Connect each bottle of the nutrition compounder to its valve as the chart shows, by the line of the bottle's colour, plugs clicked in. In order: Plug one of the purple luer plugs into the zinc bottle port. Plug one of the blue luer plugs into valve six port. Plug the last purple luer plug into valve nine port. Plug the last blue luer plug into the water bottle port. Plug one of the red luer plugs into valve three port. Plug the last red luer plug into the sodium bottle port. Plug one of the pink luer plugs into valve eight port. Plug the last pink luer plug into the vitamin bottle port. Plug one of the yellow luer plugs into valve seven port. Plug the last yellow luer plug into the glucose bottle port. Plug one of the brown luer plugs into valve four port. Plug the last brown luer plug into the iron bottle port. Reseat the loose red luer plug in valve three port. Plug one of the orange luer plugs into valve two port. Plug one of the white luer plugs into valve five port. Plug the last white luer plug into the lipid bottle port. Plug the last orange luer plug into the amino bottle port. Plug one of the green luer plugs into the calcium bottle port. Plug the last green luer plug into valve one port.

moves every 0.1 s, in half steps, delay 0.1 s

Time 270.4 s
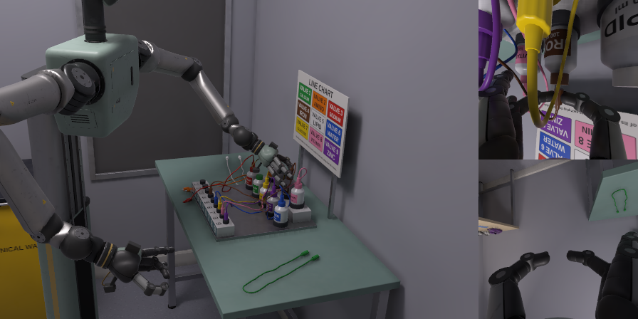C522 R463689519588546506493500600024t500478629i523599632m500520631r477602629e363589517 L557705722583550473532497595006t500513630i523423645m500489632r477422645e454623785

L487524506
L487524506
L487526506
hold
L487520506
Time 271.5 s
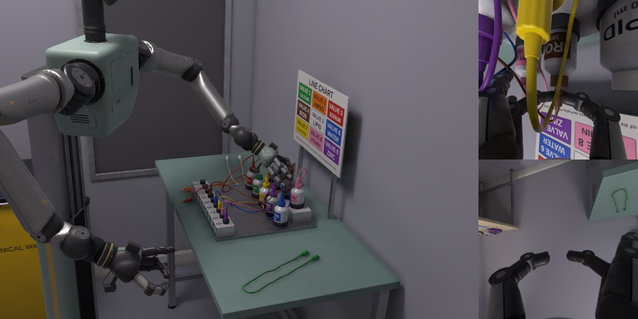C522 R463689519588546506493500600024t500478629i523599632m500520631r477602629e363589517 L557706722582550473532497595006t500513630i523423645m500489632r477422645e454623785

L487512506
hold
L487514504
L489516504
L489518504
hold
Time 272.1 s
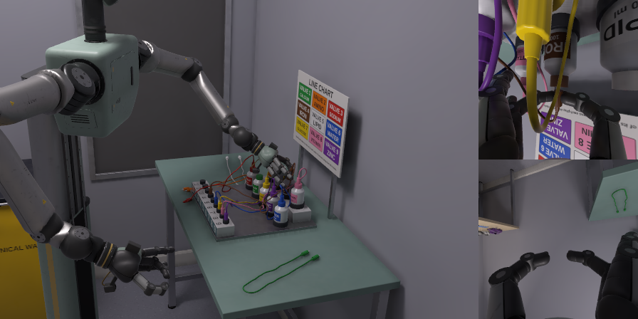C522 R463689519588546506493500600024t500478629i523599632m500520631r477602629e363589517 L557706722582550473532497595006t500513630i523423645m500489632r477422645e454623785

L489520506
L487522506
hold
L487524506
hold
L487518506
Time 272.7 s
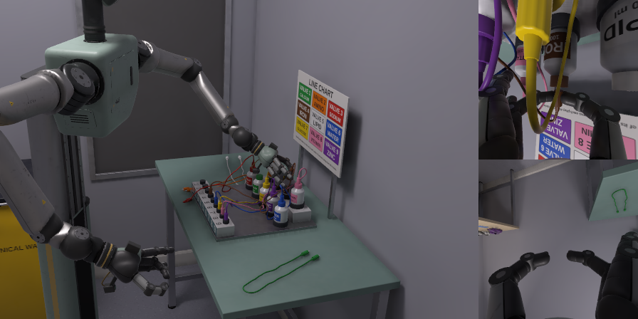C522 R463689519588546506493500600024t500478629i523599632m500520631r477602629e363589517 L557706722583550473532497595006t500513630i523423645m500489632r477422645e454624785

L489512504
hold
hold
hold
hold
L489504506
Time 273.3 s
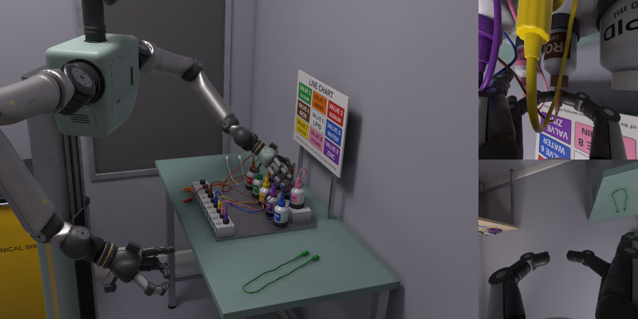C522 R463689520588546506493500600024t500478629i523599632m500520631r477602629e363589517 L557706722582550473532497595006t500513630i523423645m500489632r477422645e454623785

L490496504
L494488503
L498482502
L500482502
Lt500483488m500527479r500501500
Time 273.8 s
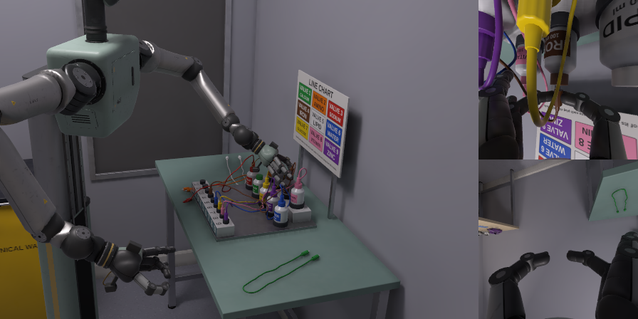C522 R463689520588546506493500600024t500478629i523599632m500520631r477602629e363588517 L557704722582551473533497595006t500513630i523423645m500489632r477422645e453622786

Lt500486491i500502501m500522485r500503501
Lt500490493i500503501m500517489r500504501
Lt500490494i500501501m500516490r500502501
Li500499500r500499500
L498498500
